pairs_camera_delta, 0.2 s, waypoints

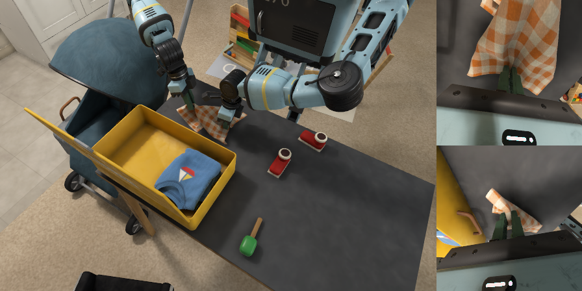R -98 -149 999, 27 70 66, 31 -71 63, 11. L 31 -77 1014, -9 54 84, 37 -76 53, 4. Base. Camera 806, 0 -57 -82

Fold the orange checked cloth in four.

R: position x=+0 y=+0 z=+0 grip=-5 | L: position x=+1 y=-2 z=-5 rotation rx=+0.0 ry=+0.0 rz=-0.1 grip=+2 | base forward=+0 left=+0 turn_left=+0.0
